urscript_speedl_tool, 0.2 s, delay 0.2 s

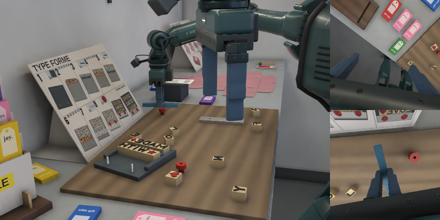R -27 351 1208, 0 100 1, 16 -1 99, 13. L 74 142 503, 0 100 0, -14 0 99, 110. Base. Camera 430, -1 30 95, 100 3 0

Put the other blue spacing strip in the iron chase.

speedl(in_tool([-0.005, -0.264, 0.002, -0.01, -0.01, 0.34]), a=5) # right
rq_move(239) # right
speedl(in_tool([0.000, 0.000, 0.000, 0.00, 0.00, 0.00]), a=5) # left
rq_move(0) # left
set_base([0.000, 0.000, 0.00])
